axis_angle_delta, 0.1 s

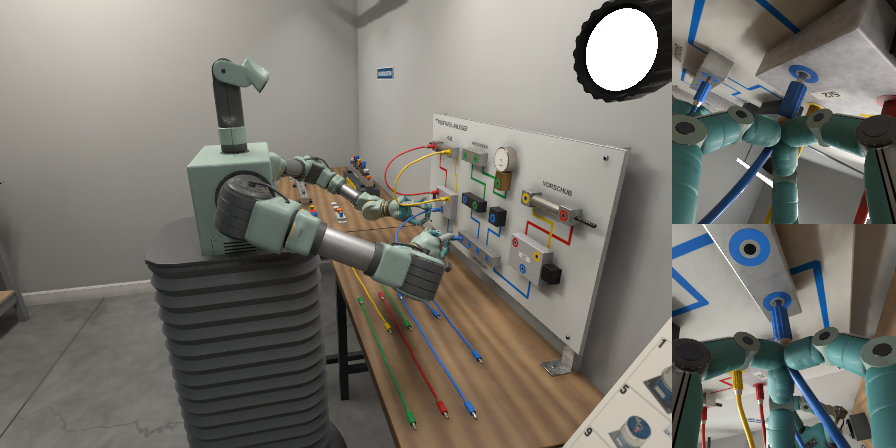R 619 68 133, 87 48 -1, -37 66 -66, 1, tips 0 -8 135, 9 4 132, -8 2 130. L 623 214 179, 65 -74 15, 66 66 37, 0, tips 0 7 134, 8 -6 133, -6 -3 133. Base. Camera 95 -955 610, 16 92 -35, 98 -18 -4

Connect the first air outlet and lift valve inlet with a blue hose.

right position: 0.6 -0.1 -0.1; rotation: -0.38 -0.28 -0.88 0.3; gripper: 2.0; thumb: 0.0 2.1 -2.1; index: -2.7 -1.4 -2.7; middle: 2.5 -1.1 -2.4
left position: 0.5 0.1 0.0; rotation: -0.12 0.07 0.99 0.4; gripper: 2.3; thumb: 0.0 -2.1 -2.1; index: -2.7 1.7 -3.0; middle: 2.5 1.4 -2.9
